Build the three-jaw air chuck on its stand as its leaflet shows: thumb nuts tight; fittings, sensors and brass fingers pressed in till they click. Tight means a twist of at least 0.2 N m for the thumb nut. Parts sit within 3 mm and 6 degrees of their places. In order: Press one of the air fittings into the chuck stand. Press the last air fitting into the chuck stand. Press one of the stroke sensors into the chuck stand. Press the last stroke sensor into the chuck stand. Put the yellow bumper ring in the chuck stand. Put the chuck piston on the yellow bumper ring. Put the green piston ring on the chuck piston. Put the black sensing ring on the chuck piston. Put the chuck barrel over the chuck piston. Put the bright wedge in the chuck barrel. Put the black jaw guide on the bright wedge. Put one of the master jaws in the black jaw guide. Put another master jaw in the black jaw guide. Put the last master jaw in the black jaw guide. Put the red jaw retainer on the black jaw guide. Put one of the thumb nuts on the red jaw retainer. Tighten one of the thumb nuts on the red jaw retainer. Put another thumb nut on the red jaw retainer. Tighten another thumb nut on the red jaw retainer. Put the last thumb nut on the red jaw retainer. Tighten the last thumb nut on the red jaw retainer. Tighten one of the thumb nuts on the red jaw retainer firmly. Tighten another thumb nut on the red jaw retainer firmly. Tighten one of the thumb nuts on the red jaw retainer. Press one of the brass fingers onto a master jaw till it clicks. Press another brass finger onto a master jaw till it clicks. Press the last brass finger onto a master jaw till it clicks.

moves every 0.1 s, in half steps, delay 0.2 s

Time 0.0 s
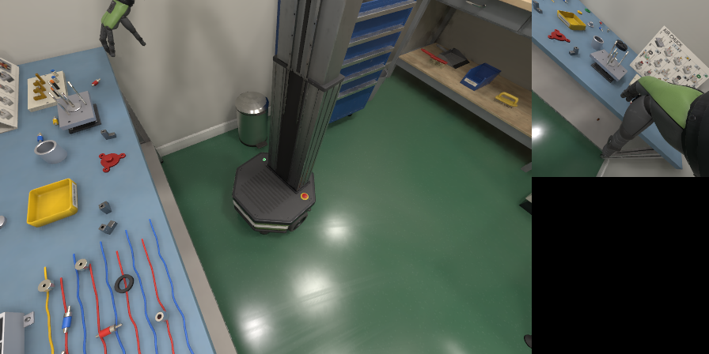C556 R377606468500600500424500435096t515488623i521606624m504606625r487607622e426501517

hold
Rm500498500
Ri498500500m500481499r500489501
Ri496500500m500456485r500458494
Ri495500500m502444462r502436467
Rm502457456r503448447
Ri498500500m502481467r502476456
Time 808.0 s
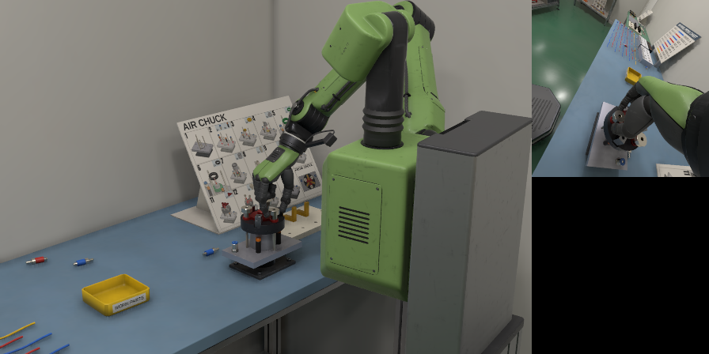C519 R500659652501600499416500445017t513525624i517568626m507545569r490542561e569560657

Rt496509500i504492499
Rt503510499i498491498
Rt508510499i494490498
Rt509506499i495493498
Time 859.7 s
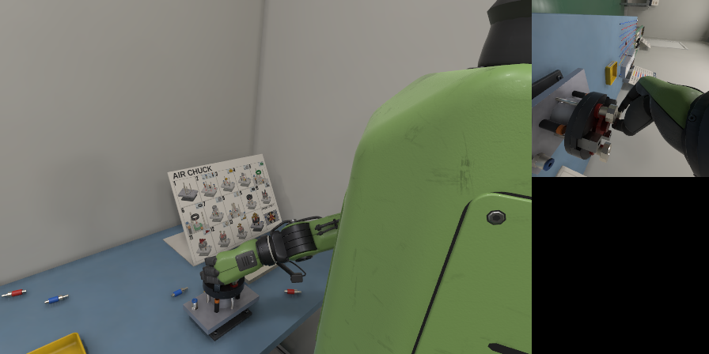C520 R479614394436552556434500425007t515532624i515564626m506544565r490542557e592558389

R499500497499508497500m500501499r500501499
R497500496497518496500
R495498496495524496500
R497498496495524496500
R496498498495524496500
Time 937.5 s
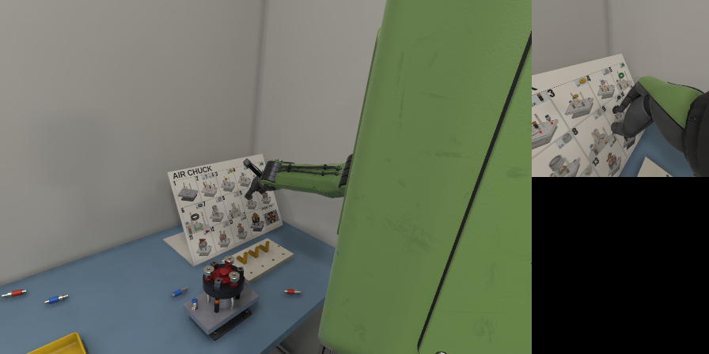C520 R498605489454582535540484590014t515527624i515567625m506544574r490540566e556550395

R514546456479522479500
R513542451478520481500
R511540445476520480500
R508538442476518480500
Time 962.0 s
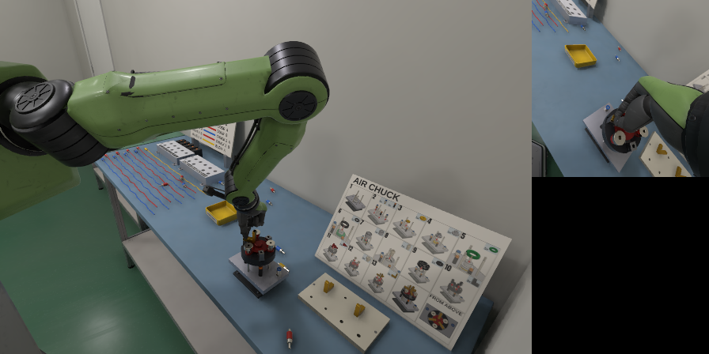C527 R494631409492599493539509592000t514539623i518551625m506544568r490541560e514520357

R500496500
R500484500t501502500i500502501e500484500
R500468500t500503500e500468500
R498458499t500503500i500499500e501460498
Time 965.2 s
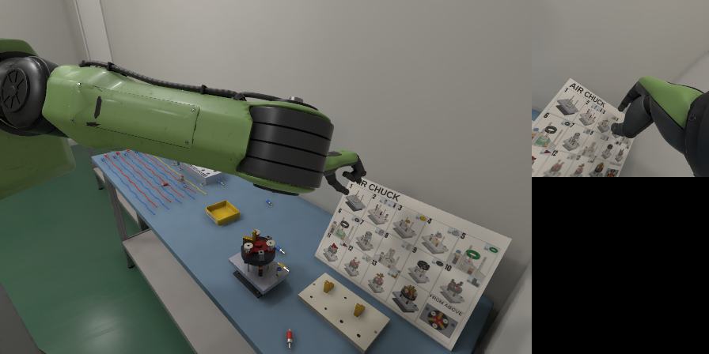C527 R563588405556582508574445538016t515526624i515569626m506544574r490540566e509533323

R568486440508534495500
R561494436508534497500
R554500433510536497500
R547506434508536501500
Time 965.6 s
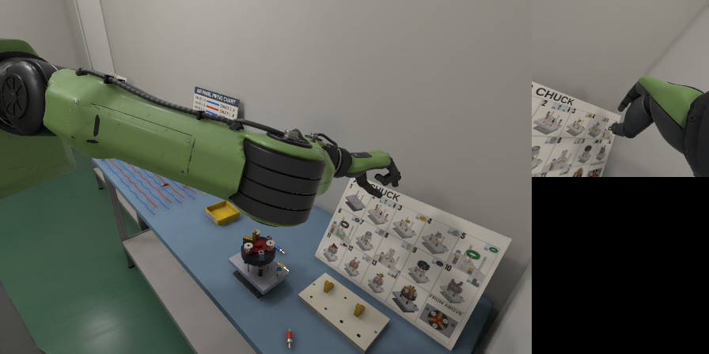C527 R579584393561579499578440515016t515526624i515569626m506544574r490540566e508542321

R541514437507536503500
R533524436509534505500
R526530437508534507500
R518538443506534511500
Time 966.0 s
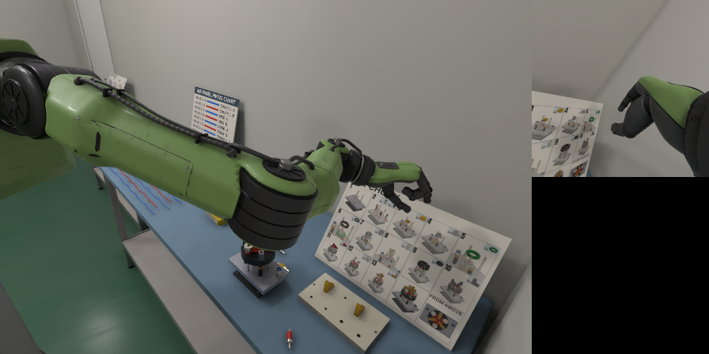C527 R589586379559580488580440490016t515526624i515569626m506544574r490540566e506550322

R511546449508532514500
R504552456507532515500
R497558463506530517500
R488564470507530520500
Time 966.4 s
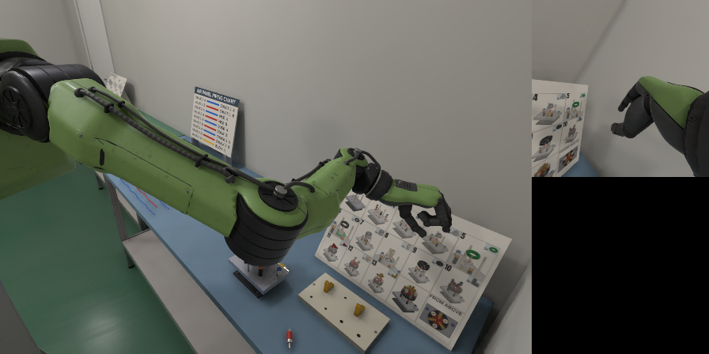C527 R594596366547586479578449464016t515526624i515569626m506544574r490540566e504562328

R480568480507528520500
R474570490507526522500
R468572500507524526500
R462572511506522528500
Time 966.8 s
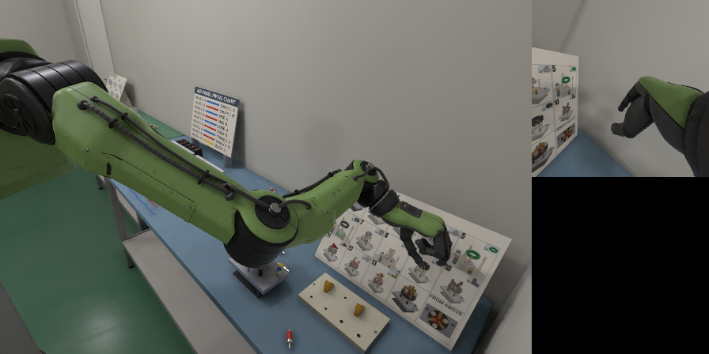C527 R590611360528593476575463445016t515526624i515569626m506544574r490540566e502570336

R455574521506518530500
R453568529506516528500
R451558533504514527500
R455548534503510525500
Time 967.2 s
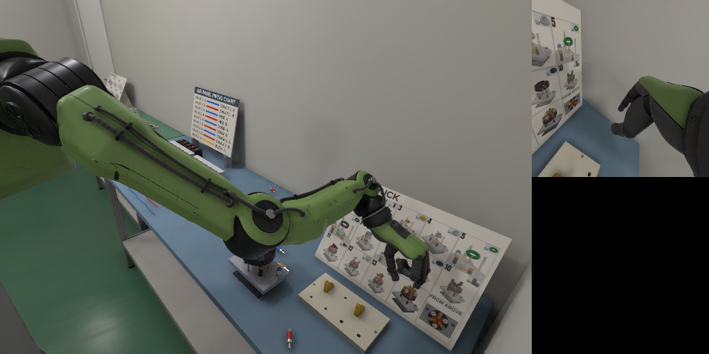C527 R581626363504597478572482433016t515526624i515569626m506544574r490540566e500577348

R459540534505508521500
R467530530504506517500
R474522524501504513500
R484514515501502509500
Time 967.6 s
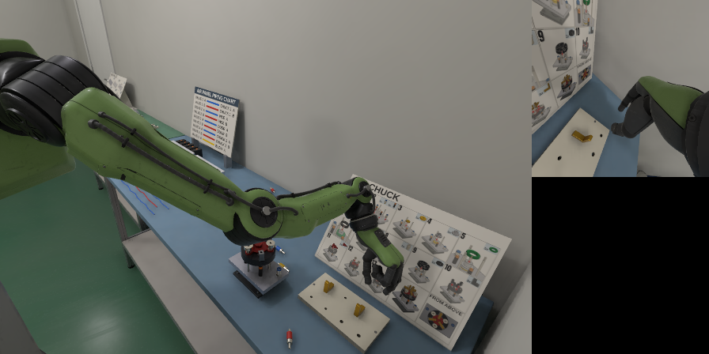C527 R571637370486597481568496427016t515526624i515569626m506544574r490540566e499579358

hold
R497500501
hold
hold
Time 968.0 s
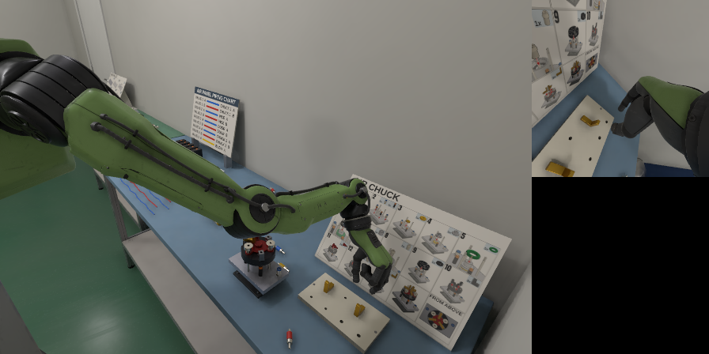C527 R568639373481597482567500426016t515526624i515569626m506544574r490540566e498579360

hold
R498502499500502500500
R496504499
hold
R498502499
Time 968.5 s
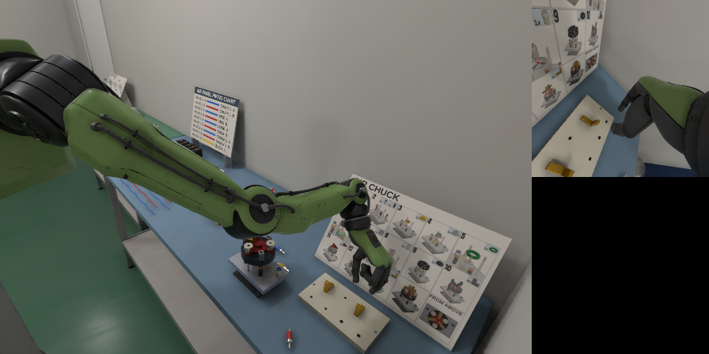C527 R568639373481597482567500426016t515526624i515569626m506544574r490540566e498579360

hold
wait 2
R500508500e500510500
R500524500e500526500
R500540500e500540500
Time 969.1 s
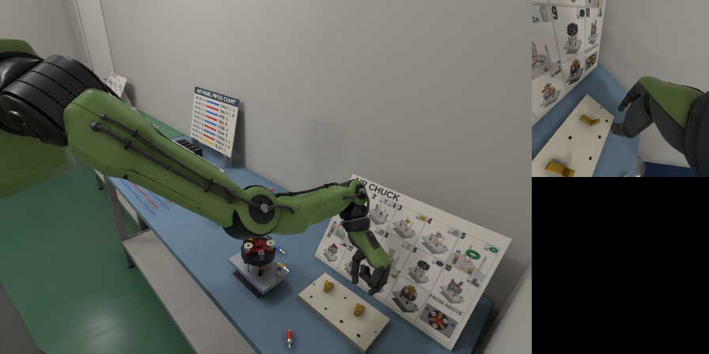C527 R567640372481597482567500426016t515526624i515569626m506544574r490540566e498580360

R500552500e499546502
R499556502e499548502
R499552502e499546502
R499546502e500546500
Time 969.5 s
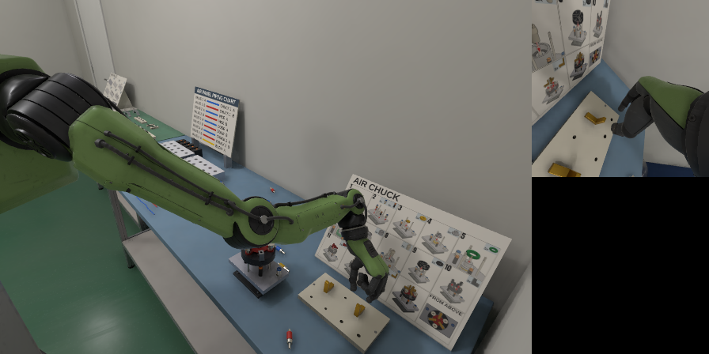C527 R567648372480597483567500426016t515526624i515569626m506544574r490540566e498587360

R500538500e501544498
R500526500e501536496
Re501518498
R500500500
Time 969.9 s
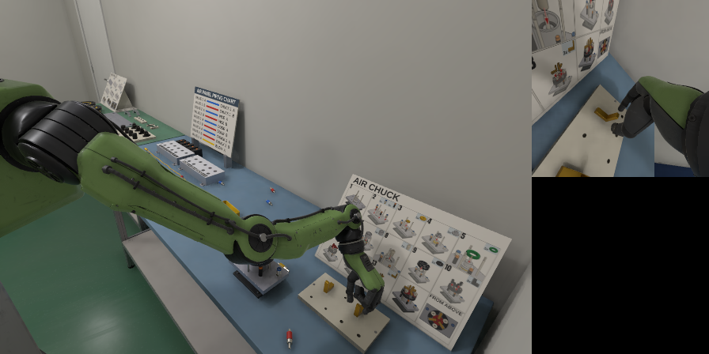C527 R567659372481597483567500426016t515526624i515569626m506544574r490540566e498599360

hold
hold
hold
hold
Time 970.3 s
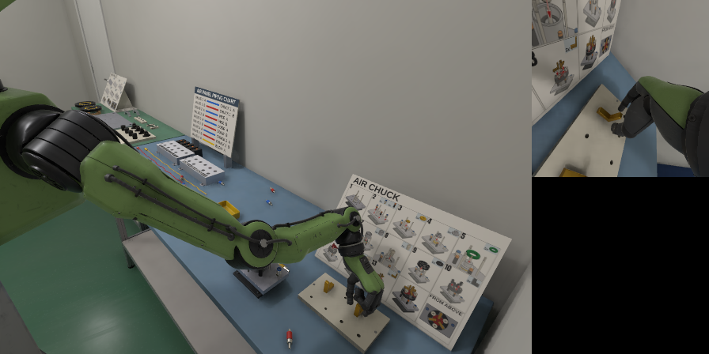C527 R567659372481597483567500426016t515526624i515569626m506544574r490540566e498599360

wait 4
Rt500504500i500495500
hold
Ri500494500
Rt500503500i500494500
Rt500503500i501494500
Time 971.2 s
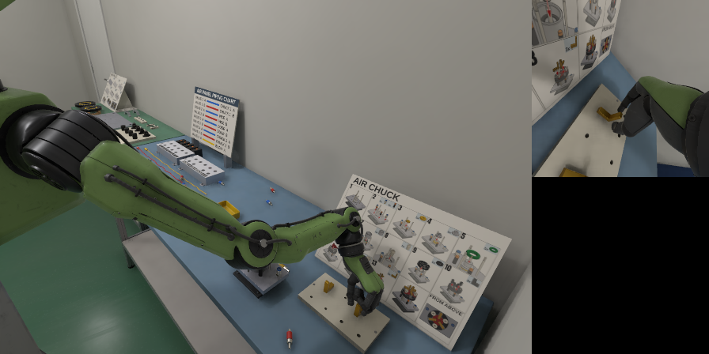C527 R567659372481597483567500426011t515529624i515565626m506544574r490540566e498599360

Rt500503500i501494500
Rt500503500i501494500
Rt500503501i501494500
Rt500504500i500498499
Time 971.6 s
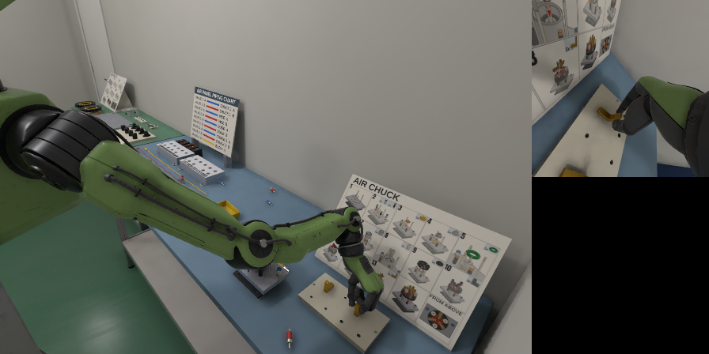C527 R567659372481597483567500426004t515532624i516558626m506544574r490540566e498599360

Rt501503499i501495498
Rt501507497i501491496m500500498r500500498
Rt501510496i502486495m500500497r500500497
Rm500500497
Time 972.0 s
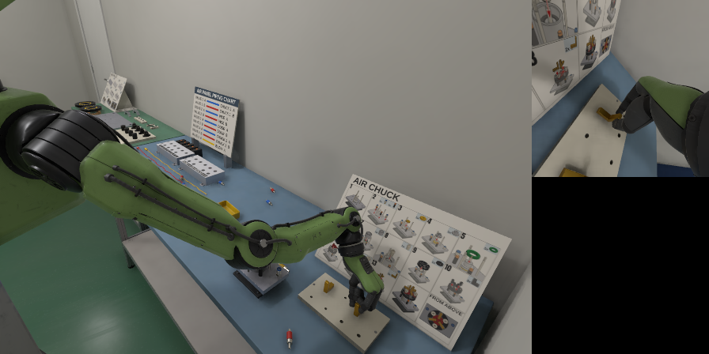C527 R567659372481597482567500426002t515533624i516556626m506544574r490540566e498599360

Rt501511497m500500497r500500497
Rm500500497r500500497
Rm500500497
Rm500500497r500500497
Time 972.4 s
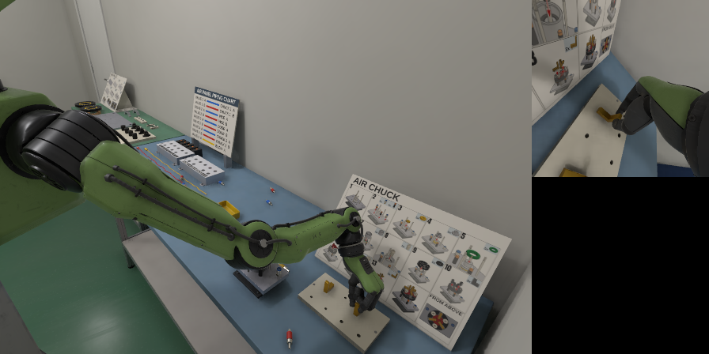C527 R567659372481597482567500426002t515533624i516555626m506544570r490541562e498599360

R500498500
R500488500m500500497r500501497e500490500
R499474502e500478500
R499468502e500470500
R498478499m500500497r500501498e500478500
